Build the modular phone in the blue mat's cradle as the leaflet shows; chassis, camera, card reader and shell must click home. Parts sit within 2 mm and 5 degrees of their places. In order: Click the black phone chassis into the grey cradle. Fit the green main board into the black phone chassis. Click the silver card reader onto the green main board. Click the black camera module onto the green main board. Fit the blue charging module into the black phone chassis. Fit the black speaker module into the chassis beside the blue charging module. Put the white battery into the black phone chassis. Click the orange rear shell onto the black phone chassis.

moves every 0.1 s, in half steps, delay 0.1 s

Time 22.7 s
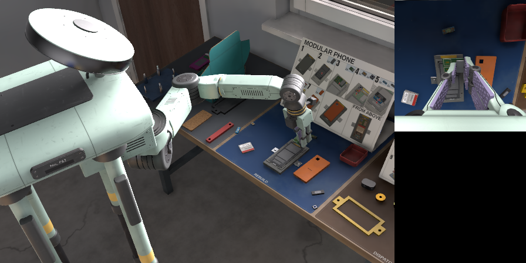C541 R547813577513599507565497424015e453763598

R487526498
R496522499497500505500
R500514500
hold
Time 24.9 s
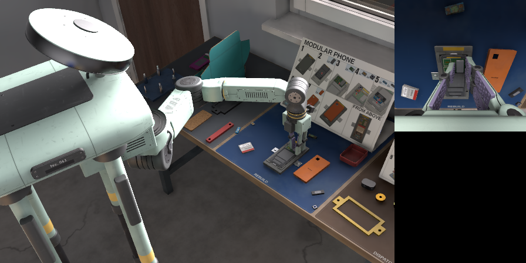C541 R543821577500600500567500426021e455766597

R492462512509482487500
R485460523513472477497
R477466535514464468500e426508514
R470472545516460465500e411520511
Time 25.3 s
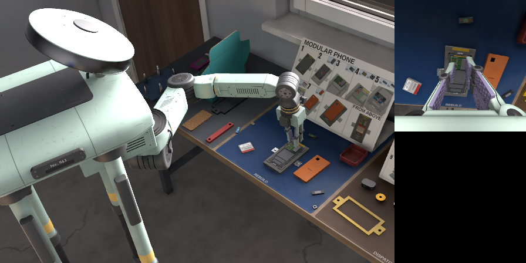C541 R541813581512599508577496437020e449763599

R464478551514460464500
R457482558512456467500
R450488568506452473500
R445494576499448480500
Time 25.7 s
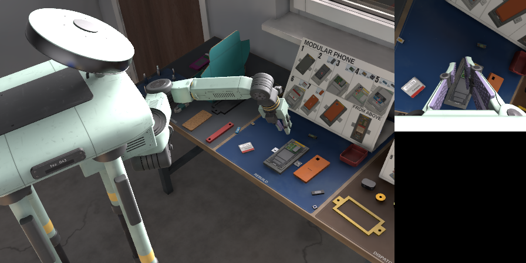C541 R531808594532591526592477467018e425769600

R439500582493444486500
R438506579487446494500
R443514572478450505500
R448520564471454512500
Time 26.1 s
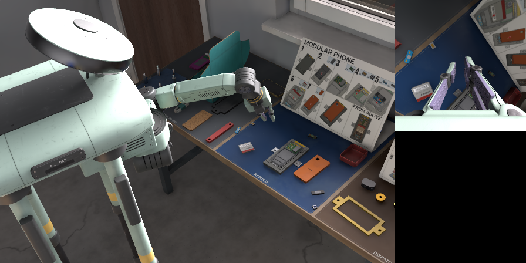C541 R518809611526592528595471508018e414773598

R455524554467456517500
R462526542468460520500
R468530534467464521500
R476536525472468517500e523480508
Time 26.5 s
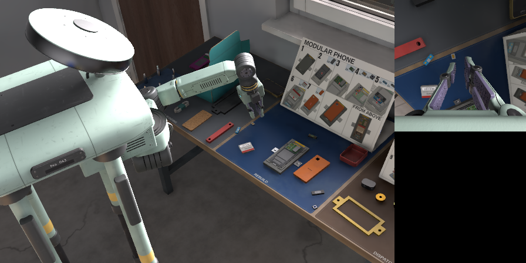C541 R510814620509599512592487538018e417773598

R483538518482474512500e514480507
R491534511490484508500
R498526503
R500516500
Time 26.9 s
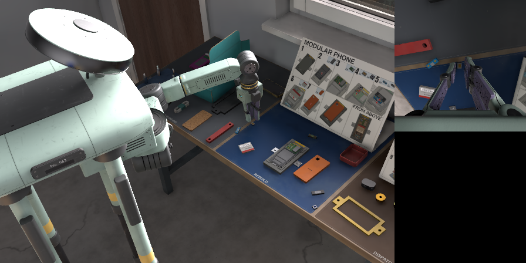C541 R507822624500600499585501553018e421772599

R500506500
R500502500
hold
hold
hold
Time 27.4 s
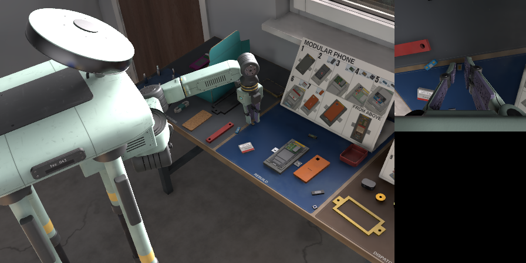C541 R507823624500600500585500553018e421772599

R498506499
R497512498
R498514499
R500510500
R500508500
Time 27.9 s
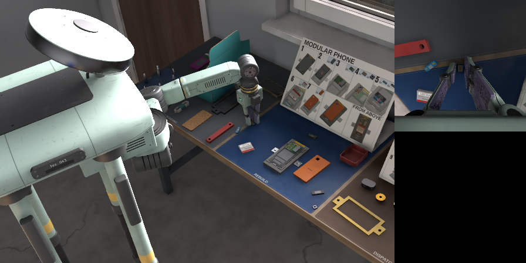C541 R507825623500600500585500553018e420773599

hold
hold
R500500500500500500489
hold
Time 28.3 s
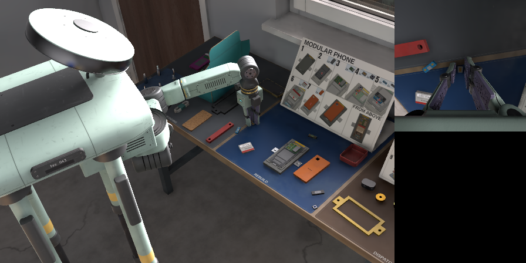C541 R507826623500600500585500553018e420773599

hold
hold
hold
R500500500500500500497
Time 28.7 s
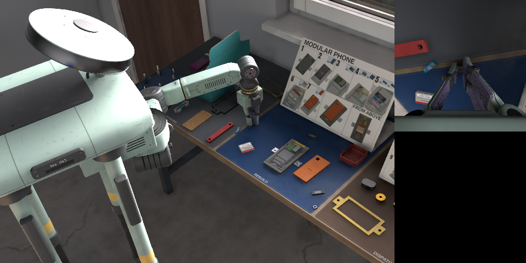C541 R507826623500600500585500553010e420773599

R500500500500500500497
R500500500500500500497
hold
hold
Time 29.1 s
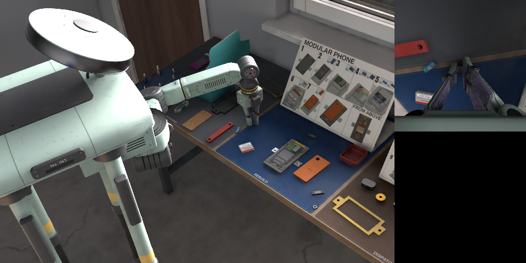C541 R507826623500600500585500553010e420773599

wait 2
R498488499
R501476498
R506460494508498496500
R512450486518498488500
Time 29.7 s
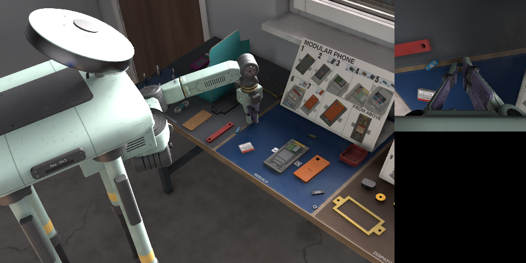C541 R507823623500600501585499553010e420772599

R520450477526496479500
R528454466530494472500
R538462453533494469500
R545468443529494467500
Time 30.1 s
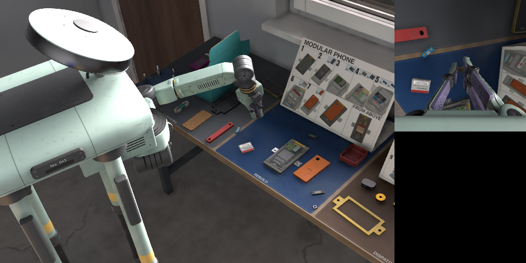C541 R513811616519595524579470553010e413772598

R550476432515494474500
R556484422498496484500
R557496420489496495500
R555506421482494502500
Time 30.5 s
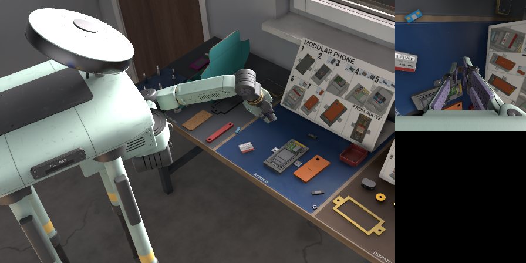C541 R523807602531591529573458554010e416775598

R546514430476494515500
R541520438471494526500
R531524449469496532500e592482499
R522528459472496532500e577466500
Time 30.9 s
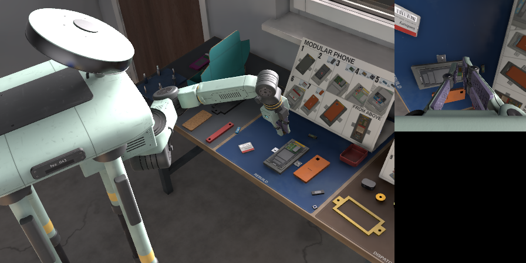C541 R533811587517598513574479564010e435775599

R516532472481496526500e556474499
R508534484489496517500
R504528493
R501520498497500501500
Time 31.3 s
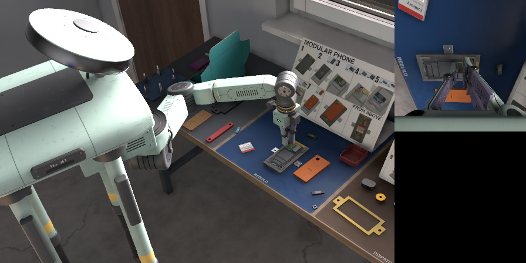C541 R536818582500600501574500567010e448771598

R500512500
R500506500500500500500
hold
hold
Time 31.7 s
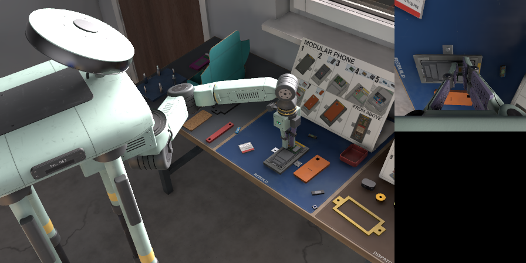C541 R536820582500600500574500567010e448772597

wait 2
R500504500
R500508500
R499510502
R499510502
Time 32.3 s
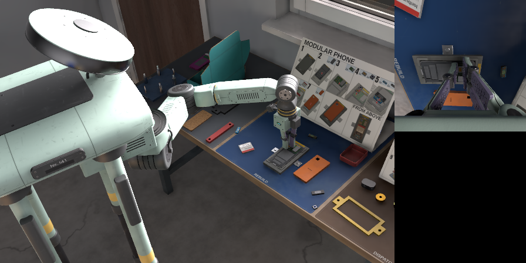C541 R536821582500600500574500567010e448773597

R500510500
R500514500
R500520500
R500522500
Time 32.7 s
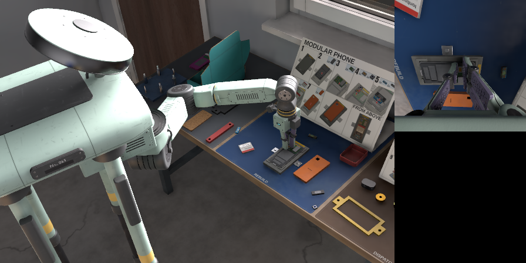C541 R536822582500600500574500567010e448773597

R500524500
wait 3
R500514500
R500504500501500503505
R500502500
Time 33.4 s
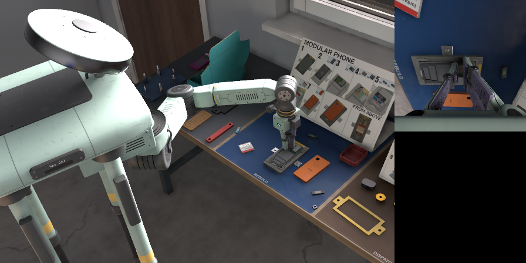C541 R536822582500600500574500567010e448773597

hold
R500502500
R500500500
R500490500
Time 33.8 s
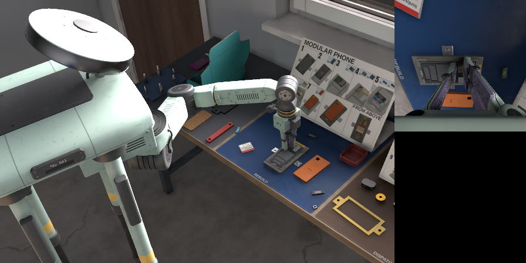C541 R536821582500600500574500567014e448773597

R501478498501502498500
R504466491506516492500
R506462480510532485507
R510466466517542478500
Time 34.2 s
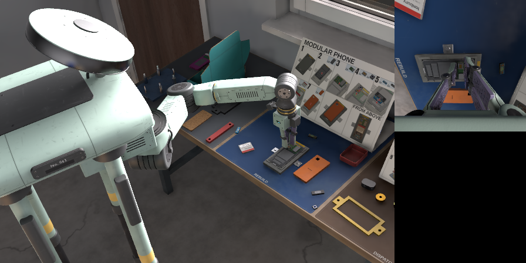C541 R536816580504600503579495561015e446770598

R514472454522546474500
R516476443524550475500
R516480439523552477500
R519486428523556479500
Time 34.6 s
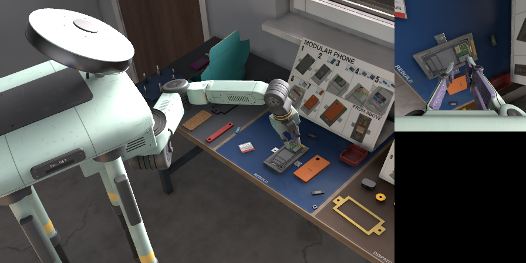C541 R539811571522597513591475532022e444768599

R521490421523556484500
R523492407520562492500
R523496400518566502500
R522502397517568507500
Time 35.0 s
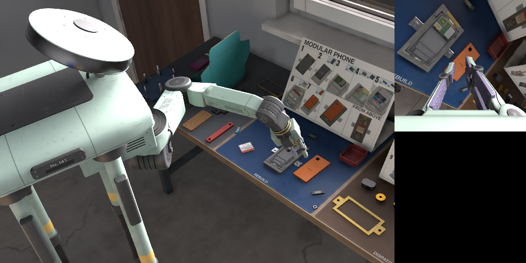C541 R543808554540591515591462486022e447766599

R523508400516566508500
R518512411512560518500
R516514422509554530500
R514518432506552535500
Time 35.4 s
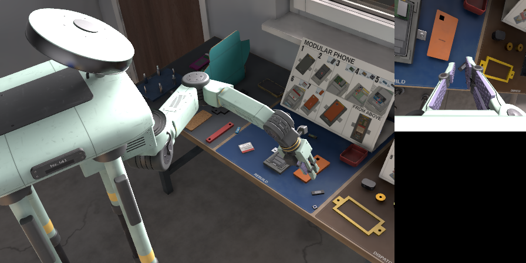C541 R548810531535594506573477436022e469759593

R511522436504552534500
R509528446502548533500
R508532455502546533500
R505534470502538526500
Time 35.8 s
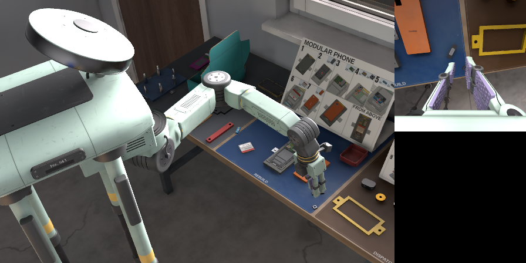C541 R550814519514599501551494414022e481756586

R503534481499528516500
R501530491499516509500
R499522497
R500512500
